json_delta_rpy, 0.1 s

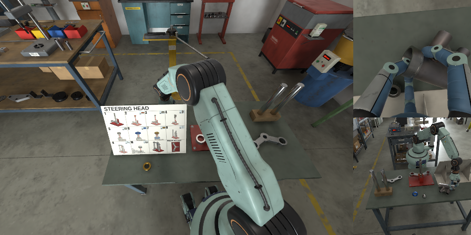R 619 116 58, 26 -9 -96, -71 -69 -13, 30, tips 0 8 137, 29 10 144, -29 8 144. Base. Camera 45 193 734, 57 -14 -81, -24 -97 0

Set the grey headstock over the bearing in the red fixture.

{"arm": {"position": {"x": -2.6, "y": -5.4, "z": 7.0}, "rotation": {"roll": 0.9, "pitch": -0.6, "yaw": 1.9}, "grip": 0.10}}
